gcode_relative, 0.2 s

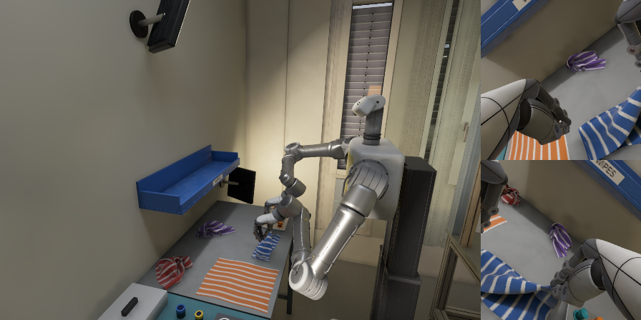R 485 -100 124, 10 -1 -99, 99 0 10, 0, tips 17 41 135, 25 52 135, 7 54 136, -11 52 132. L 485 78 122, 10 0 -99, -99 0 -10, 0, tips 18 -47 133, 25 -55 135, 6 -53 134, -11 -55 131. Base. Camera 216 1178 831, 31 -91 -28, -95 -32 -1

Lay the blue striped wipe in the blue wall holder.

T2 M100 (thumb) -1.5 16.4 5.4
T2 M100 (index) 1.7 -9.2 3.3
T2 M100 (middle) 0.2 -4.0 1.7
